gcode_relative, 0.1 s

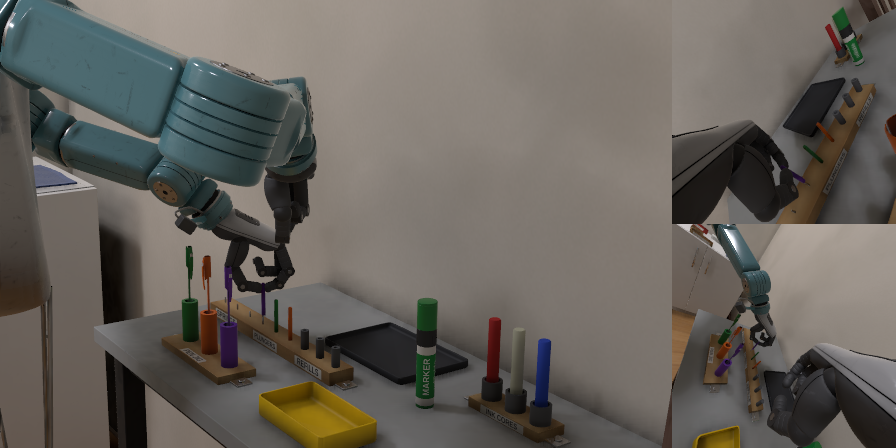R 410 -195 1007, 7 8 -99, 67 73 11, 5, tips 17 32 106, 18 62 108, 6 43 74. L 518 51 847, 10 -4 -99, -92 38 -11, 0, tips 17 -36 106, 19 -53 107, 7 -43 69. Base. Camera -284 -1341 1384, 54 80 -26, 83 -55 1

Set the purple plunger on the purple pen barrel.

T1 G91 G1 X0.0 Y0.0 Z0.0 A0.0 B0.0 C0.0 S5.8
T2 G91 G1 X-2.1 Y-2.0 Z18.7
T2 M100 (middle) 0.1 0.0 -0.9
